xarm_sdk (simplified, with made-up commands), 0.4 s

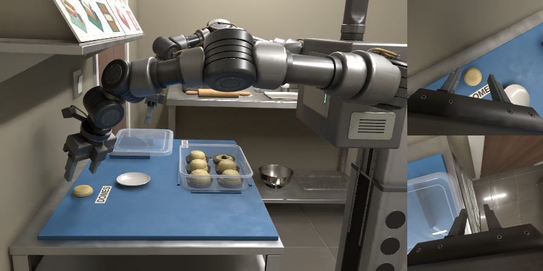R 662 -364 73, 21 0 -98, 0 -100 0, 38. L 779 186 72, 37 -32 -87, -66 -75 0, 60. Base. Camera 531 1061 430, -6 -96 -28, -100 5 4
right.set_servo_cartesian([662.5, -364.5, 73.0, 180.0, -12.1, 0.2])
right.set_gripper_position(297)
left.set_servo_cartesian([778.7, 186.0, 71.7, -179.9, -29.0, -41.4])
left.set_gripper_position(464)
base.move(0.0, 0.0, 0.0)

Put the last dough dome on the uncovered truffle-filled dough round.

right.set_servo_cartesian([662.6, -364.1, 73.1, 179.9, -12.1, 0.2])
left.set_servo_cartesian([778.1, 185.9, 53.0, -180.0, -29.1, -41.3])
base.move(-0.1, 0.0, 0.0)
